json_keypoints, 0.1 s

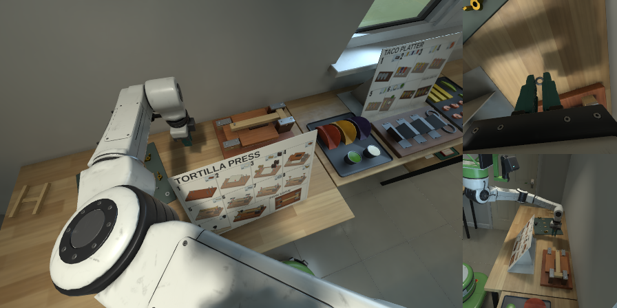R 852 243 113, 0 0 -100, 98 -19 0, 14. Base. Head -17 63. Camera 503 177 620, 43 -13 -89, -29 -96 0
{"arm": {"points": [851.8, 242.8, 233.4, 835.0, 246.3, 113.4, 868.2, 239.8, 113.4]}, "base": [0.0, 0.0, 0.000], "head": [-0.299, 1.100]}

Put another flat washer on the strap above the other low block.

{"arm": {"points": [879.1, 195.8, 232.8, 866.8, 198.0, 112.8, 890.8, 194.1, 112.7]}, "base": [0.0, -0.1, 0.000], "head": [-0.298, 1.100]}
